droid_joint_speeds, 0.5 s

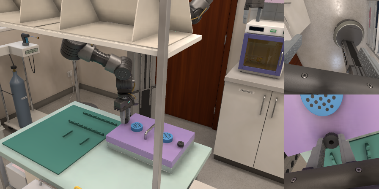R joints 78 66 -109 122 -67 -19 -55, 350 -405 89, 0 0 -100, 32 -95 0, 27. L joints -12 140 27 114 -72 46 139, 398 412 511, 0 0 -100, 0 -100 0, 110. Torso joints 928. Base. Camera 1314 -957 760, -75 51 -43, 56 83 1

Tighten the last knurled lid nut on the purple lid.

[-0.04, 0.00, 0.07, 0.01, -0.05, -0.01, 2.05, 0.84, 0.00, 0.00, 0.00, 0.00, 0.00, 0.01, 0.00, 0.00, -0.002, 0.000, 0.000, 0.000]
